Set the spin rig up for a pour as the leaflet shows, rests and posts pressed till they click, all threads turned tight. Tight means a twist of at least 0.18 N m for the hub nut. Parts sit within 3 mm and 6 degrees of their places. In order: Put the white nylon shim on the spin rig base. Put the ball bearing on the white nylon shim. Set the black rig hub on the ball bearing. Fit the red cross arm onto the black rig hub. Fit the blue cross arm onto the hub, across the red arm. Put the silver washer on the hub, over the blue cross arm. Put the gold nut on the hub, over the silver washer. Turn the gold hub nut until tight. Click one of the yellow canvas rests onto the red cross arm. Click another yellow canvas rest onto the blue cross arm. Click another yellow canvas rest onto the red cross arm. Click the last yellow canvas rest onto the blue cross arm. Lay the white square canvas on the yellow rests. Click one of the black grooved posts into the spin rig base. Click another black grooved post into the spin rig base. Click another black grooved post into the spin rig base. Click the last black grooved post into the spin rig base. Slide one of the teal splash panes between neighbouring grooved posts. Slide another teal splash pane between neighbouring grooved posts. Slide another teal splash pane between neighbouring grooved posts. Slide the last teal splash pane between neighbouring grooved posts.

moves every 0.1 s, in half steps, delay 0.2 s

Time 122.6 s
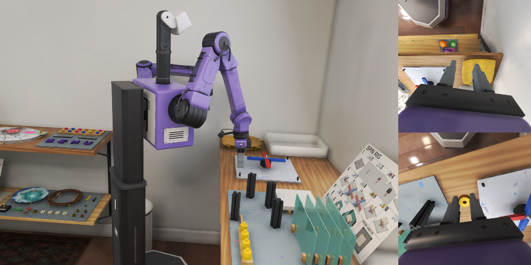C516 R555639609507600500508500600026e519508596 L519607728518598495526500597040e426553747

R524480529500446500500 L616496386490490456500
R524484529500446500500 L608500380490490454500
R524486529500446500500 L602502376490490454500
R526488529500446500500 L591508371490492454500
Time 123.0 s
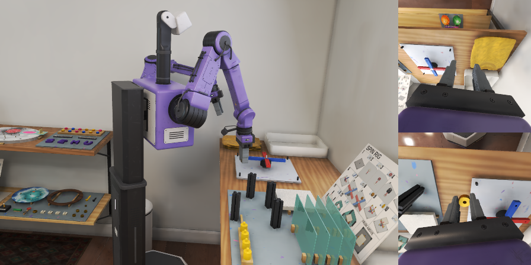C516 R559636614507600502479500598026e520507593 L538607713538592493520499598040e437546746

R526490529500446500500 L583512367492492456500e600460465
R524490529500446500500 L573520362492492458500e610474462
R524492529500446500500 L565528360492492458500e620496464
R523494527500446500500 L557540359492494458500e628526465
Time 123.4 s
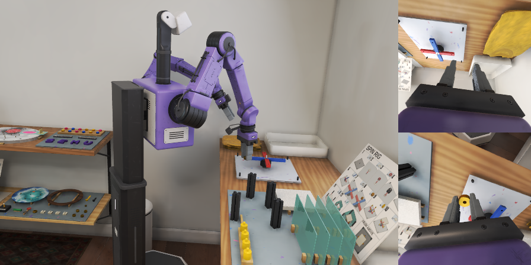C516 R563634618506600504453500588026e523507590 L552608695558581493515499599040e451538742

R524494529500446500500 L549550361492494458500
R524494529500446500500 L539564368492494460500
R524496529500446500500 L532578378492494462500
R524496529500446500500 L523594397492494468500
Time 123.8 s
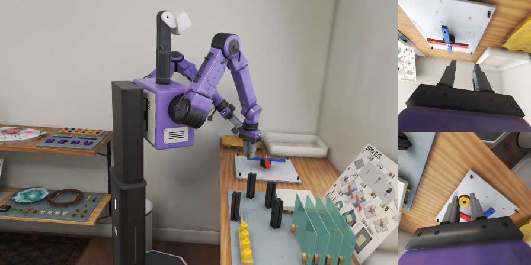C516 R566633623505600505430500571026e528509588 L561614675573568494510498599040e470539737

R524498529500446500500 L514608417495496474500
R523498527500446500500 L507614444495498482500
R524498529500446500500 L502608466
R524498529502446498500 L499588484
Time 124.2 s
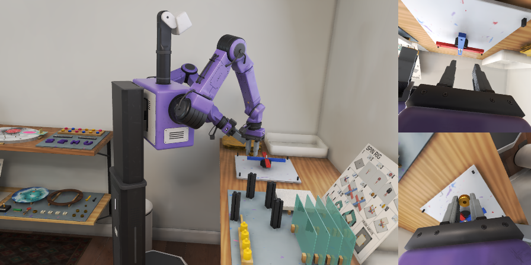C516 R570632627503600506413500548026e533511586 L565629660583556495507499600040e489554730

R524498529500446498500 L498564492
R524498529500446498500 L498538498
R524498529500446500500
R523500527500446500500
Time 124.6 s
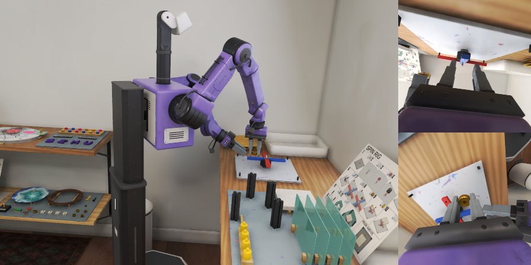C516 R573632631502600507402500522026e538514583 L566642657584553494507500600040e495567727

R523500527500446500500 L500502500
R523500527500446500500
R524500529502446500500
R523500527502448500500
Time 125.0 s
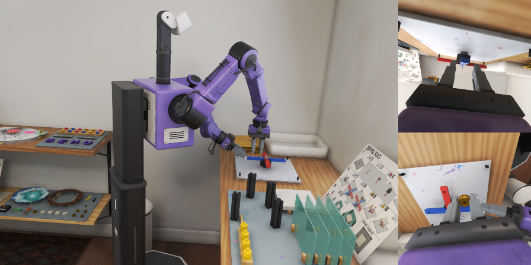C516 R576632636500600507400500493026e544518582 L566643657585553494507500600040e495569727

R524500529502448500500
R523500527500448498500
R523502527500446498500
R523502527500446498500
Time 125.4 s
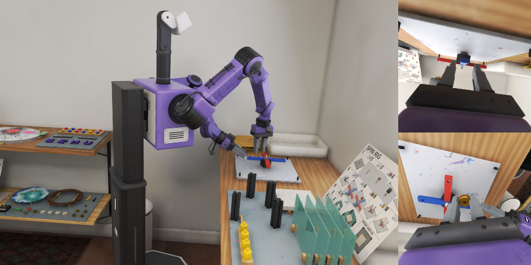C516 R580632640497600507406500466026e549522581 L566643657585553494507500600040e495569727

R523502527500446500500
R524502529500446500500
R523502527500446500500
R523502527500446500500
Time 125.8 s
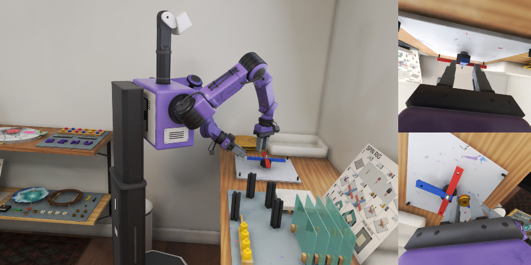C516 R584633645496600506421500438026e555529581 L566643657585553494507500600040e495569727

R523502527500446500500
R523502527500446500500
R523504527502446500500
R523506527502446500500
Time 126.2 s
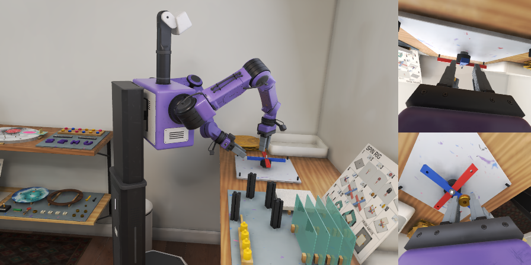C516 R588633649494600504442500418026e558534583 L566643657585553494507500600040e495569727

R521508525502448498500
R519508523500454498500
R517508521500460498500
R513510515500470500500
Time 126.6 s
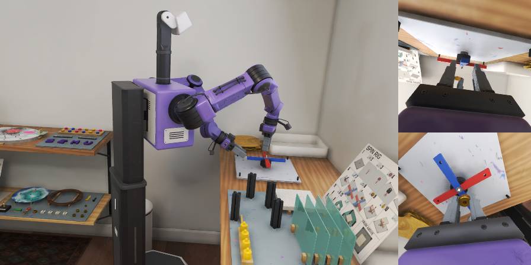C516 R591634652493600503464500407026e560538584 L566643657584553494507500600040e495569727

R509510512500478500500
hold
hold
hold
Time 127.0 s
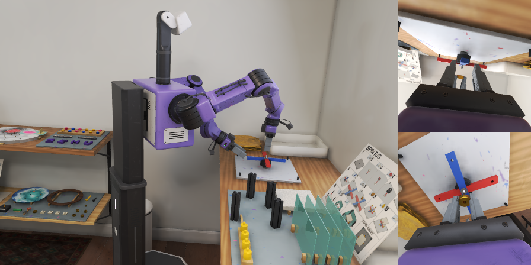C516 R593635655493600502479500402026e562543587 L566643657584553494507500600040e495569727

R500500500
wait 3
R502514498 L510506499
R502526498 L520512499
R502534496 L530520496
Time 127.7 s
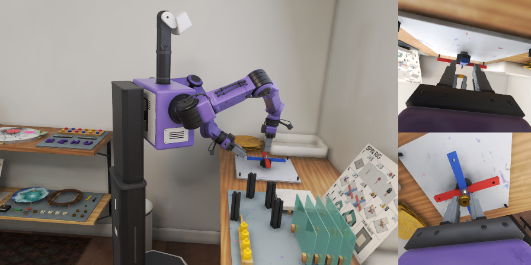C516 R593636655493600502481500402026e562543587 L566643657585553494507500600040e495569727

R502534498 L536524496500498500500
R500530498 L536522496
R500524500 L532520496
R500520500 L528516499
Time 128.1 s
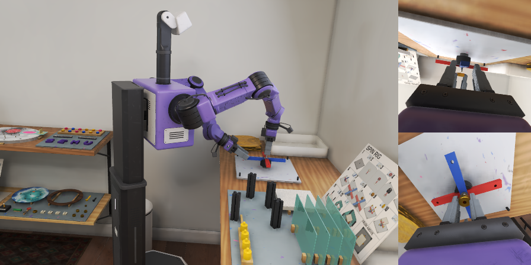C516 R593641655493600501481500402026e563546588 L571647656585553495506500600040e498571724

R500522500 L522514499
R500522500498498502500 L518512501
hold
R500522500498498502500
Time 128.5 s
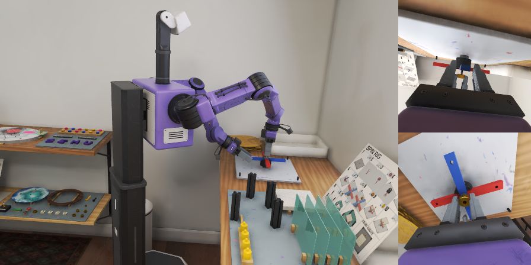C516 R593642655494600502480501402026e563547589 L574649656585553495506500600040e499573722

R502504500
hold
hold
R500504498500500500515 L502500500500500500460
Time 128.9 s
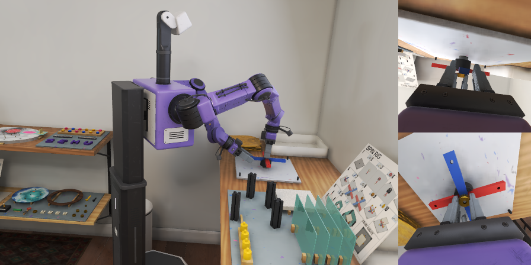C516 R593644655493600502481500402025e563548589 L575649656585553495506500600040e499573722

hold
hold
hold
hold
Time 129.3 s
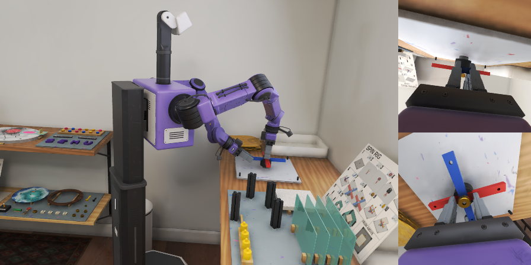C516 R593645655493600501481500402040e563548589 L575649656585553495506500600019e499573722

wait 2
R500498500498500498500
R500498500498500496500
R498498500498500492500
R498498500497500490500
R498500500497500490500
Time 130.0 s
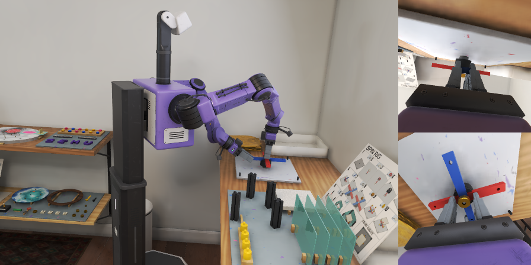C516 R593644654494600501481500402040e563547589 L575649656585553495506500600019e499573722

R498500500498500492500
hold
hold
hold
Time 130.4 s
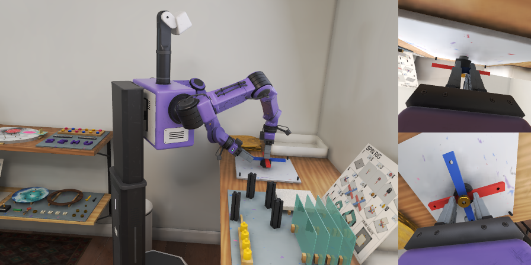C516 R593644655499600500481499402040e562545591 L575649656585553495506500600019e499573722

R500500500500500500460
hold
hold
hold
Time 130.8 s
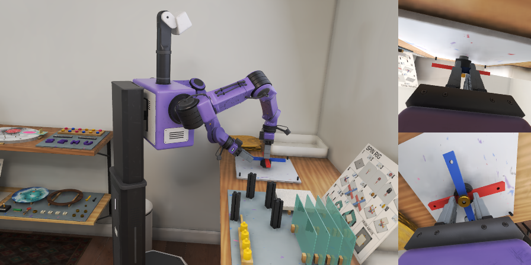C516 R593644655500600500481500402026e562545591 L575649656585553495506500600019e499573722

R500500498500508500500
R500500498500546500500e494492506
R500500498500590500500
R500500498500626500500
R500500500498646498500
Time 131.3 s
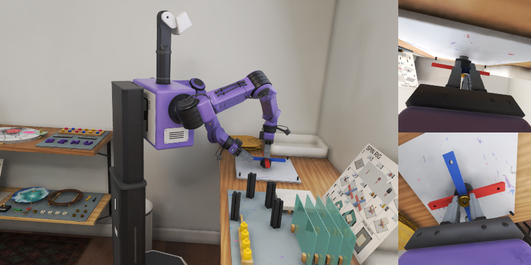C516 R593644655499600500477500403025e562545591 L575649656585553495506500600019e499573722

R500500500498652498500
R500500500498656498500
R500500498500656500500
R502500498500656500500
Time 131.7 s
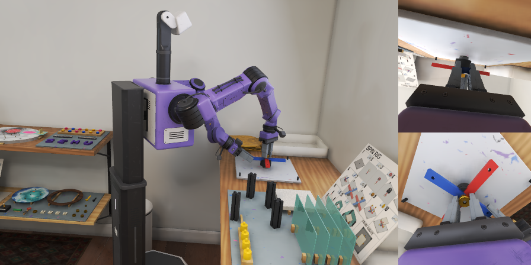C516 R593644655500600500415500448025e556540598 L575649656585553495506500600019e499573722

R502500498500656500500e466484542
R502500498498656500500
R502500498498656500500
R502500498498656500500
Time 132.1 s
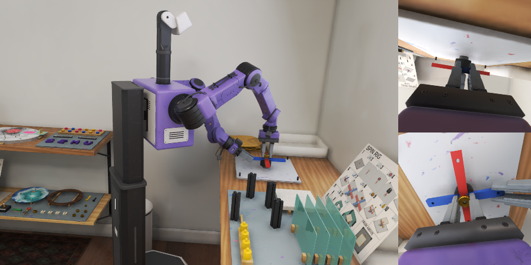C516 R593644655499600501404499526025e551537604 L575649656585553495506500600019e499573722

R502498498498656498500
R502498498496656498500e468498538
R502498498496656500500e475500527
R502498498498656500500e489500515
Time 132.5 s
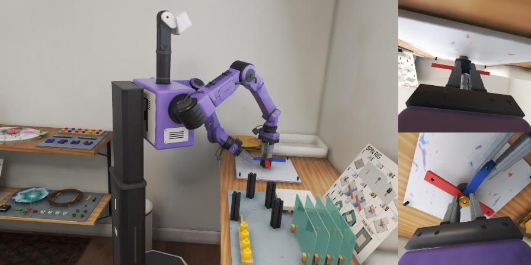C516 R593644655499600501444499583025e547536609 L575649656585553495506500600019e499573722

R502498496498656500500e494500506
R500498496498656500500e498498502
R500498496498656500500e498500502
R500498496498656500500e498498500
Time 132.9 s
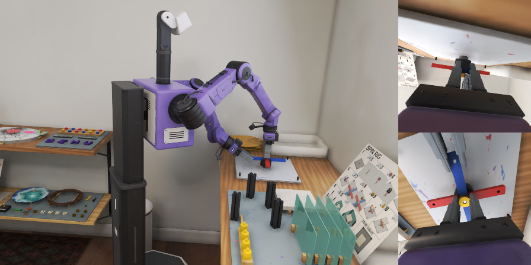C516 R593644655499600501522500597025e544536612 L575649656585553494506500600019e499573722

R500498496498656500500e498500502
R500498496498656500500e492500508
R500498496498656500500
R500498498498648500500
